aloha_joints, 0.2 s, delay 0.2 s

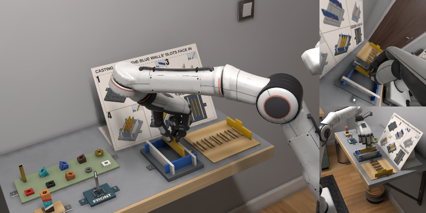R joints -39 23 71 -88 142 69, 540 212 91, 1 -4 -100, 1 -100 4, 0, tips 21 57 176, 34 77 178, 8 77 178, -14 58 84, -29 55 79. Torso joints 311. Camera -462 752 803, 79 -40 -47, -48 -87 -8
[-0.687, 0.404, 1.243, -1.533, 2.471, 1.209, 0.00, 0.021, 0.057, 0.176, 0.034, 0.077, 0.178, 0.008, 0.077, 0.178, -0.014, 0.058, 0.084, -0.029, 0.055, 0.079, 0.311]

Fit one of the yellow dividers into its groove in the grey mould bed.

[-0.686, 0.403, 1.267, -1.500, 2.432, 1.251, 0.00, 0.024, 0.081, 0.167, 0.032, 0.067, 0.173, 0.008, 0.066, 0.172, -0.014, 0.058, 0.083, -0.028, 0.055, 0.079, 0.311]
